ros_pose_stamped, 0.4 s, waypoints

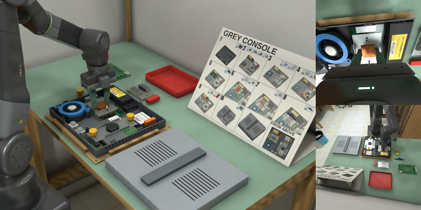R 446 61 28, 0 0 -100, 99 -13 0, 39. Base. Camera -286 -892 734, 63 58 -52, 68 -73 0
pose: {position: {x: 0.4460, y: 0.0610, z: 0.0285}, orientation: {x: 0.753, y: 0.658, z: 0.000, w: 0.000}}
gripper: {position: 0.0392}
base: {forward: 0.0000, left: 0.0000, turn_left: 0.000}

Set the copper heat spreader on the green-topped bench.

pose: {position: {x: 0.4453, y: 0.0627, z: 0.0721}, orientation: {x: 0.753, y: 0.658, z: 0.000, w: 0.000}}
gripper: {position: 0.0295}
base: {forward: -0.0001, left: -0.0001, turn_left: 0.000}
